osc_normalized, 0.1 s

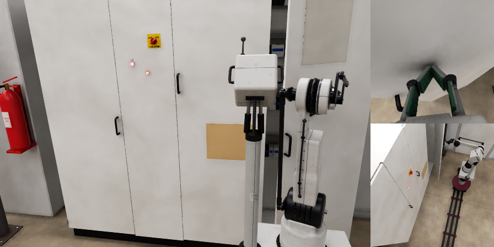R 644 -99 1213, 76 17 -63, 21 -98 0, 0. Base. Camera -1004 205 1695, 92 22 -31, 22 -97 -4

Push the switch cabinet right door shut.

[0.115, 0.049, -0.002, -0.001, 0.000, -0.030, 1.00, 0.000, 0.000, 0.000]
